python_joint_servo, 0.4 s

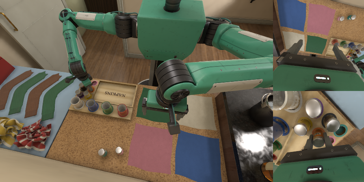R joints 103 103 -123 129 75 -76 72, 326 -488 54, 0 0 -100, -68 -73 0, 35. L joints 112 16 -91 85 -69 97 -110, 578 3 375, 0 0 -100, 0 -100 0, 110. Torso joints 626. Base. Camera 762 -43 817, -51 -12 -85, -18 98 -3
right.servo_j([1.790, 1.793, -2.147, 2.253, 1.301, -1.322, 1.254])
right.gripper.move(0.035)
left.servo_j([1.953, 0.284, -1.582, 1.486, -1.212, 1.695, -1.919])
left.gripper.move(0.110)
torso.move(0.626)
base.move(0.000, 0.000, 0.000)

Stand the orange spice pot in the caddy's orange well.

right.servo_j([1.775, 1.783, -2.162, 2.243, 1.287, -1.293, 1.259])
right.gripper.move(0.031)
left.servo_j([1.953, 0.283, -1.582, 1.484, -1.213, 1.696, -1.920])
